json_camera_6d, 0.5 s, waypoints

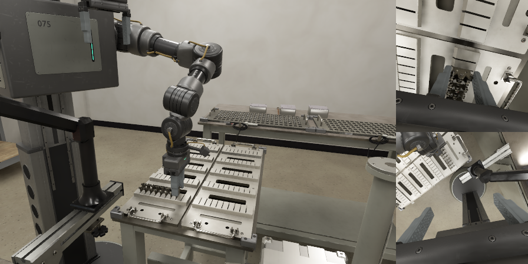R -245 -254 699, -2 95 31, -61 23 -76, 110. L -65 181 821, -1 95 31, -29 29 -91, 39. Base. Camera 479, 2 -95 -31
{"right": {"position": [-0.245, -0.254, 0.699], "rotation": [0.794, 0.201, -0.574, -0.608, 0.234, -0.759], "gripper": 0.110}, "left": {"position": [-0.065, 0.181, 0.821], "rotation": [0.958, 0.102, -0.268, -0.286, 0.293, -0.912], "gripper": 0.039}, "base": [0.000, 0.000, 0.000]}

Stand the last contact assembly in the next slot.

{"right": {"position": [-0.245, -0.254, 0.699], "rotation": [0.794, 0.200, -0.574, -0.608, 0.234, -0.759], "gripper": 0.110}, "left": {"position": [-0.064, 0.191, 0.824], "rotation": [0.958, 0.102, -0.267, -0.285, 0.293, -0.913], "gripper": 0.000}, "base": [0.000, 0.000, 0.000]}
